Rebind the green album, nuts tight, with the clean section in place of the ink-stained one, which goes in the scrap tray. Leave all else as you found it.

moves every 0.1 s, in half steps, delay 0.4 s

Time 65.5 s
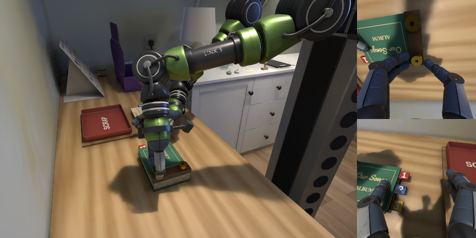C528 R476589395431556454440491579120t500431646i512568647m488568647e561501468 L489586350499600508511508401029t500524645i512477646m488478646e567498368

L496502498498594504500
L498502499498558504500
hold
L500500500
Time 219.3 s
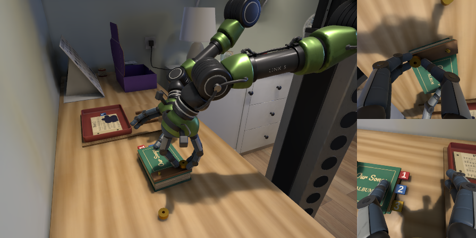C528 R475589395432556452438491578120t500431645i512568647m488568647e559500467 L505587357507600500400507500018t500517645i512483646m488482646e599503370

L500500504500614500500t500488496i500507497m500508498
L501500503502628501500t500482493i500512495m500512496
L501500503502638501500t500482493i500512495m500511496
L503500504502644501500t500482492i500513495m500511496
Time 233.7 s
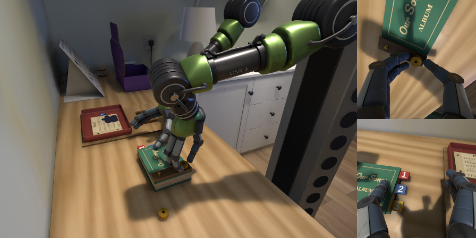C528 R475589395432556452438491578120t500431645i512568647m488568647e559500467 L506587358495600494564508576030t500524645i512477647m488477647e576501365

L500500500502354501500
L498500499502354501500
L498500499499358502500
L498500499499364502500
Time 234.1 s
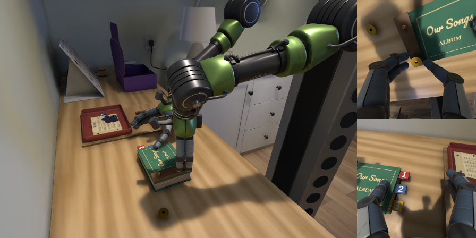C528 R475589395432556452438491578120t500431645i512568647m488568647e559500467 L505587358501600492487508599030t500524645i512477647m488477647e585502366

Rt500504502 L498500499499376502500
L496500500500396504500
L496502500500420504500
L497502501501452503500
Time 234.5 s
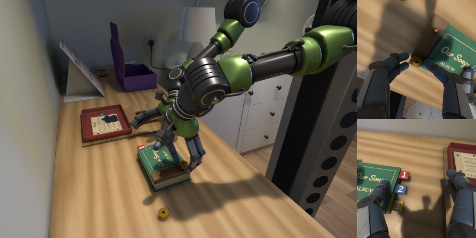C528 R475589395432556452438491578120t500431645i512568647m488568647e559500467 L505587357507600495419509558030t500524645i512477647m488477647e594503369

hold
L500500500500492500500
L500500500
hold
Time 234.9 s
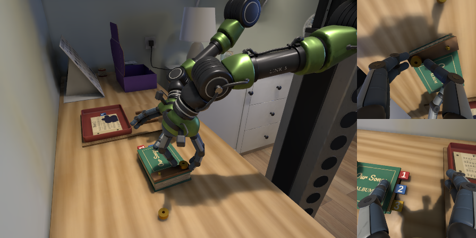C528 R475589395432556452438491578120t500431646i512568647m488568647e559500467 L505587357507600499400507505030t500524645i512477647m488477647e599503370

Rt500505501
Li500501500m500502500
L500502500t500492501i500510500m500510500
L500504500500502500500t500498500i500503499m500503499
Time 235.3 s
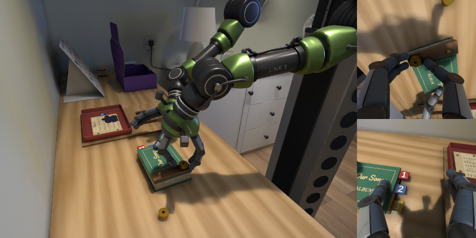C528 R475589395432556452438491578120t500431646i512568647m488568647e559500467 L505587357507600500400507498030t500524645i512477647m488477647e599503370

L499504502500504500500t500488496i500510497m500510497
Rt500504501 L502504501500506500500t500495500i500506500m500501500
L502502501500516500500t500497501i500503501m500500501
L502500501500528500500t500496499i500503499m500504499
L501502503501554498500t500486493i500512494m500514494
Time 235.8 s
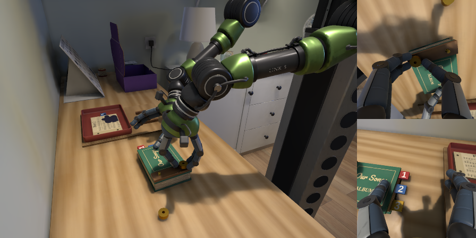C528 R475589395432556452438491578119t500431646i512568647m488568647e559500467 L505587357507600500400507499020t500520645i512482646m488482647e599503370

L503502504501584498500t500476486i500519490m500521490
L503502504501608498500t500476487
L503500504502626501500t500476488i500518492m500520492
L503498504502636501500
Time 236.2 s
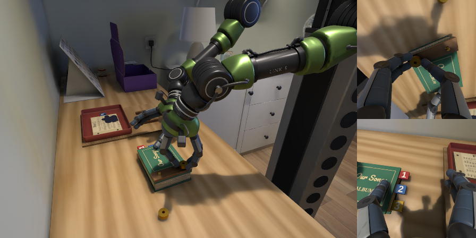C528 R475589395432556452438491578120t500431645i512568647m488568647e559500467 L505587357507600499401507509016t500517645i512484647m488483647e599503370

L505498504502642501500
Rt500505502 L505498503502644501500
L504498502503644499500
L504498500503642499500
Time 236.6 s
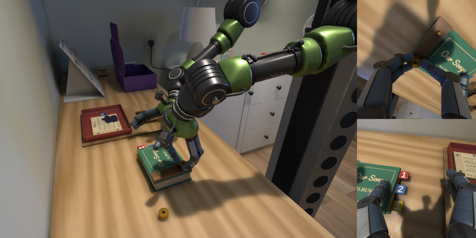C528 R475589395432556452438491578120t500430645i512568647m488568647e559500467 L505588358506600495423508563011t500515643i512486645m488486645e595503369

L504498500501642498500
L504498500501642498500
Rt500505502 L505498498501642498500
L504498497501642498500
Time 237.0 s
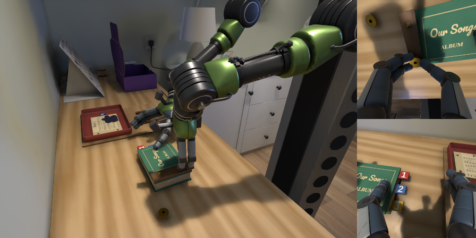C528 R475589395432556452438491578120t500431645i512568647m488568647e559500467 L506588358500600492492508599011t500515643i512486645m488486645e587503367

L504498497501642498500
L502498496499642497500
L502498496499640497500
L501498498499632497500
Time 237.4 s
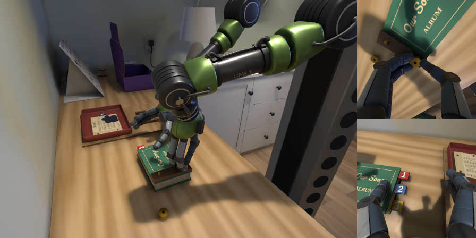C528 R475589395432556452438491578120t500431645i512568647m488568647e559500467 L506588358494600494566508575011t500515643i512486645m488486645e577501365

L501498498501610498500
L501498498500580500500
L501498498500546500500
Li500519492
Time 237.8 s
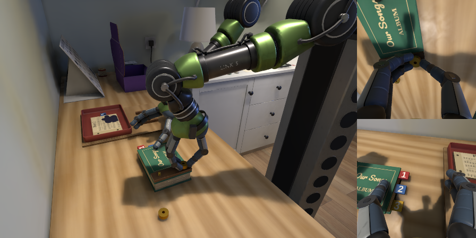C528 R475589395432556452438491578120t500431646i512568647m488568647e559500467 L506588357492600499600508506011t500514643i512486645m488487645e573500366

hold
hold
hold
hold
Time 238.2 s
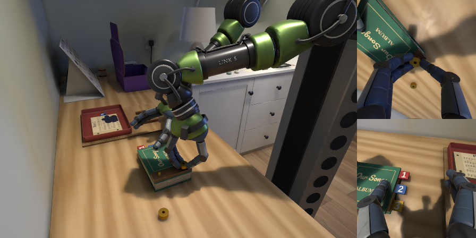C528 R475589395432556452438491578120t500431646i512568647m488568647e559500467 L506588357493600503593507463011t500514643i512486645m488487645e574500368

hold
Rt500505501 L501498503
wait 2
L500498500500516500500
L500498500500532500500
L500498500500548500500
L500498500500556500500
L500498500500560500500i500520491
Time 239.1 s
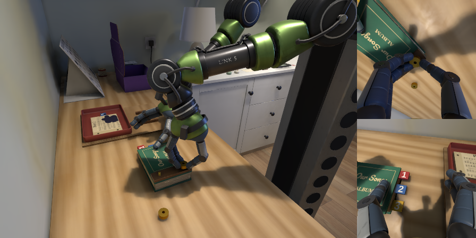C528 R475589394432556452438491578119t500431645i512568647m488568647e559500467 L506588357493600503592507462011t500514643i512486645m488486646e574500368

L500498500500562500500
L500498500498562499500
Rt500504502 L500498500498562499500
L500498500498562499500
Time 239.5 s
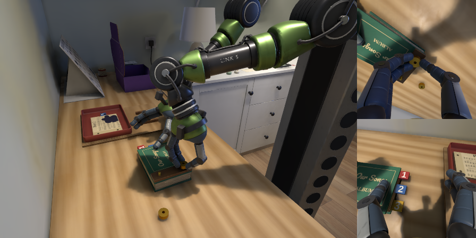C528 R475589395432556452438491578119t500431645i512568647m488568647e559500467 L506588357494600505580508440011t500514643i512486645m488487645e576501369

L500496500500564500500
L500498500500564500500
L500498500500564500500
L500498500499562502500
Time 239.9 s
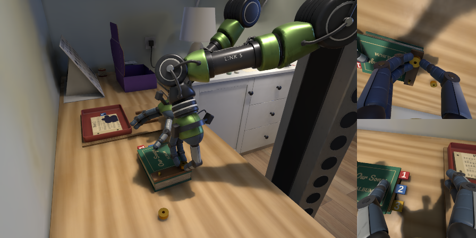C528 R475589395432556452438491578120t500431645i512568647m488568647e559500467 L506588357496600506555507417011t500514643i512486645m488487645e579501370

L499498502499562502500
L499498502499564502500
L500498500500562500500
L500498500500550500500
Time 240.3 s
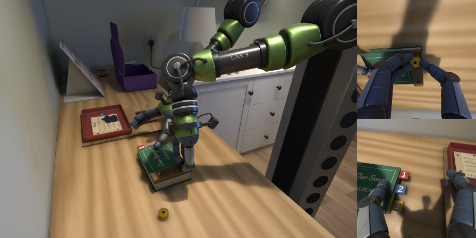C528 R475589395432556452438491578120t500431646i512568647m488568647e559500467 L506588357499600507522507403011t500514643i512486645m488487645e583502370

L502498501500538500500t500478489i500521490m500517492
L502498501500528500500
L500500500500490500500
hold
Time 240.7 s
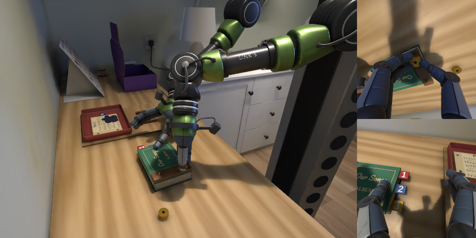C528 R475589395432556452438491578120t500431646i512568647m488568647e559500467 L505588357501600507489507401011t500514643i512485646m488488645e588503370

hold
hold
hold
Rt500505501 Lt500489496i500511496m500509497
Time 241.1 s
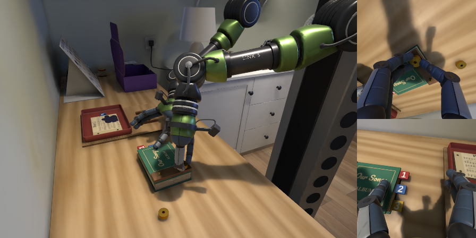C528 R475589395432556452438491578120t500431646i512568647m488568647e559500467 L505588357502600507481507402011t500514643i512485646m488488645e590503370

Lt500499500i500501500m500501500
L500498500t500502500i500499500m500499500
Lt500503500i500498500m500497500
Lt500503500i500497500m500497500
Lt500509501i500491500m500490500
Lt500516501i500483500m500480500
Lt500514501m500483500
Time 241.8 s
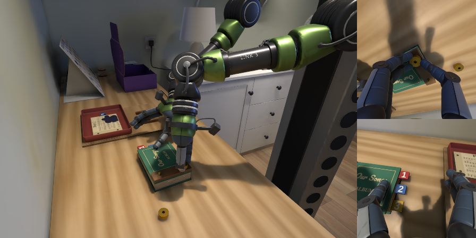C528 R475589395432556452438491578119t500431645i512568647m488568647e559500467 L505588357501600507485507401015t500516644i512483646m488486646e589503370

Li500491500m500490500
Rt500505502 Lt500504501
hold
hold
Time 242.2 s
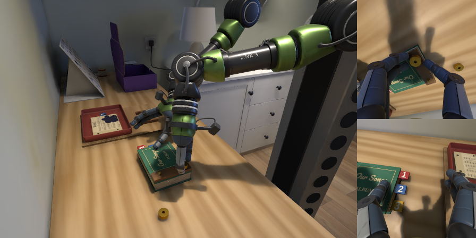C528 R475589395432556452438491578120t500431645i512568647m488568647e559500467 L505588357501600507485507401037t500527645i512473646m488473646e589503370

hold
L502498501
L502494501500492500500
L502486501500480500500
L498478495500456500500
L496474489500432500500
L492478479500408500500
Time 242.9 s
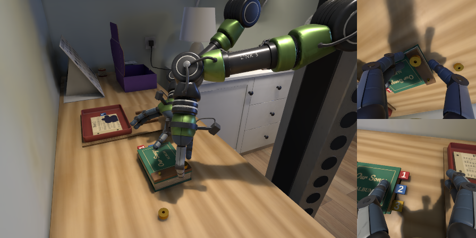C528 R475589395432556452438491578120t500431645i512568647m488568647e559500467 L505587357501600507485507401049t500534646i512467646m488467646e589503370

L487486467500390500500
L485492457500378500500
L483496452501372498500
L481498451501372498500
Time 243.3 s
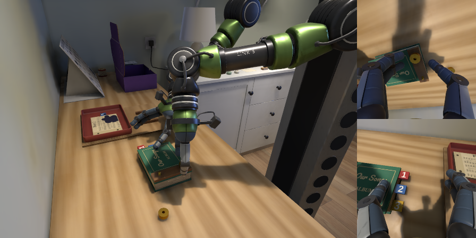C528 R475589395432556452438491578120t500431645i512568647m488568647e559500467 L505584356499600507511507401049t500534646i512467646m488467646e587503370

L481498451499372497500
L481498451499372497500
L482498450499370497500
L482500450500370500500
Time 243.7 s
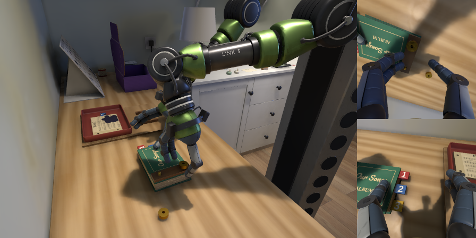C528 R475589395432556452438491578120t500431645i512568647m488568647e559500467 L502583349494600506571508430049t500534646i512467646m488467646e576501368

Rt500504502 L483504450500370500500
L484510453500370500500
L485518457500370500500
L486526463501370498500
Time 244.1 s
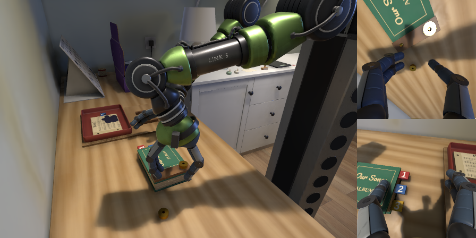C528 R475589395432556452438491578120t500431645i512568647m488568647e559500467 L499583341493600500600507495049t500534646i512467646m488467646e565497362

L489532471501370498500
L491532476500378500500
L495530482500388500500
L497526488500408500500
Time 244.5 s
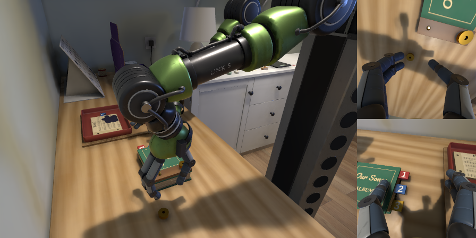C528 R475589395432556452438491578120t500431646i512568647m488568647e559500467 L496585334494600495577508563049t500534646i512467646m488467646e560494355

R506516505 L497520492502430501500
L496514494502456501500
Rt500504501 L497508496499476502500
hold
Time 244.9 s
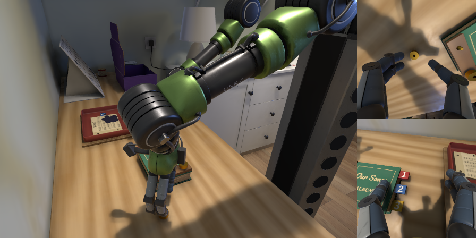C528 R475589395432556452438491578120t500431646i512568647m488568647e559500467 L495590330499600493520507598049t500534646i512467646m488467646e560493351

L502500501
L502500501500500500500
Rt500504501
hold
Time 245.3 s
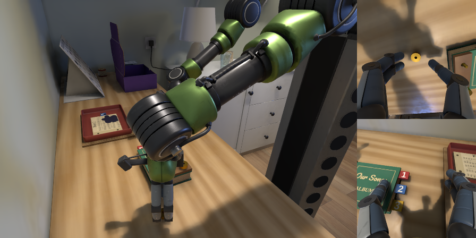C528 R475589395432556452438491578120t500431646i512568647m488568647e559500467 L494592329501600493494507600049t500534646i512467646m488467646e561493350

hold
Rt500504501 L500520500t500496500i500504500m500504500
L500538500t500488500i500512500m500512500
L500538500t500488500
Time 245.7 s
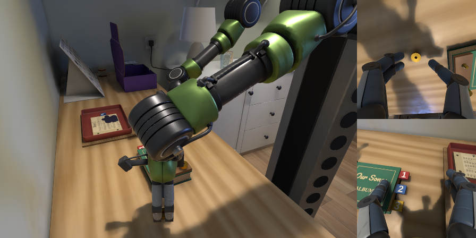C528 R475589395432556453438491578120t500431646i512568647m488568647e559500467 L494593329501600493494507600049t500534646i512467646m488467646e562494350

Lt500487500i500512500m500512500
Lt500488500i500512500m500512500
Lt500498499i500501500m500501500
Lt500492497i500505498m500505498
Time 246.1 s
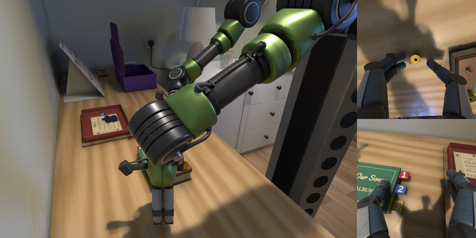C528 R475589395432556453438491578119t500431645i512568647m488568647e559500467 L494596329501600493494507600037t500528646i512473646m488473646e559492349

Lt500487494i500509496m500509496
R506518505 L502500501t500483493i500513495m500513495
Li500512496
Lt500487495
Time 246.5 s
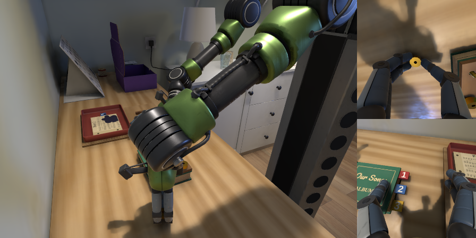C528 R475589395432556453438491578120t500431645i512568647m488568647e559500467 L494598329501600493494507600018t500518645i512482647m488482647e557491348

hold
Lt500488495
Li500512496
hold
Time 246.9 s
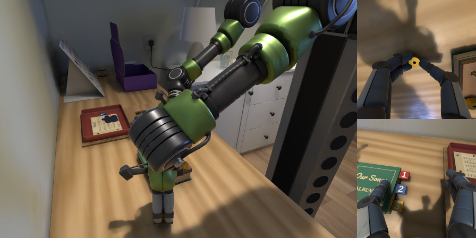C528 R475589395432556453438491578119t500431645i512568647m488568647e559500467 L494598329501600493494507600012t500513643i512484645m488484645e557491348

L500496500500498500500
L500484500500486500500
L500468500500468500500
L502454501500442500500
L501444503500418500500
L499442506499394502500
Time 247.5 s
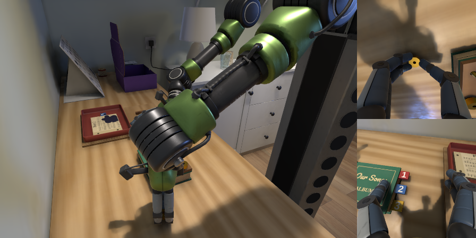C528 R475589395432556452438491578119t500431645i512568647m488568647e559500467 L494598329501600493494507600012t500513644i512484646m488484645e557491348

L499444513499378502500
L494456526499370502500
Rt500503502 L493468539502370501500
L488482550501380503500
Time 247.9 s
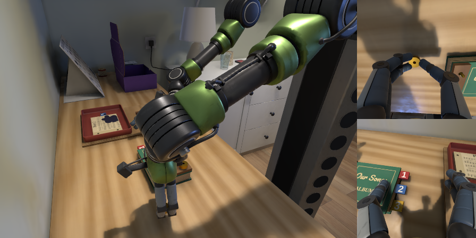C528 R475589395432556452438491578119t500431645i512568647m488568647e559500467 L494592328503600493468507594012t500513644i512484646m488484645e566496352

L487492551501394503500
L487496547501416503500
L489498539501440503500
Rt500504501 L493498525501464503500
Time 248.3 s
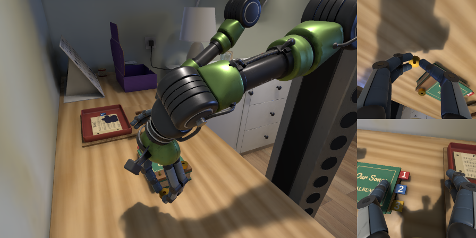C528 R475589395432556453438491578119t500431645i512568647m488568647e559500467 L494584331507600496415508551012t500513644i512484646m488484645e579501361

L498500514
hold
hold
hold
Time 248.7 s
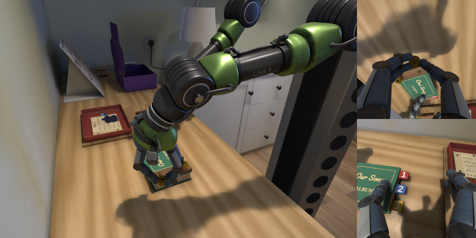C528 R475589395432556452438491578120t500431646i512568647m488568647e559500467 L492583339507600500400507502012t500513644i512484646m488484645e584502365

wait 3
Rt500504501
hold
hold
L496502522
L490504544499498497500
L488504554
L488504550
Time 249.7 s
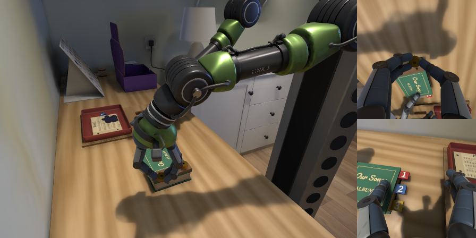C528 R475589395432556452438491578120t500431646i512568647m488568647e559500467 L491583341506600501400506495012t500513644i512484646m488484645e584502366

L494504532
L499506517
L500506504
L502508501
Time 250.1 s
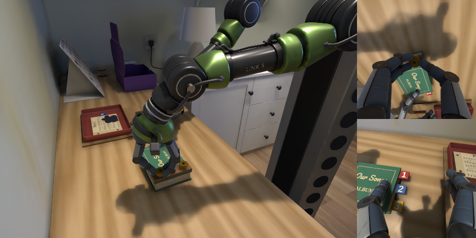C528 R475589395432556452438491578120t500431645i512568647m488568647e559500467 L490584347508600500400508494012t500513644i512484646m488484645e584502366

L500508500
L500508500
L500508500
L502506501
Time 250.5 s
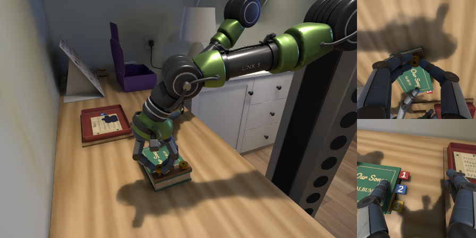C528 R475589395432556452438491578120t500431645i512568647m488568647e559500467 L489585350508600500400508494012t500513644i512484646m488484645e583502367

L502506501
hold
hold
hold
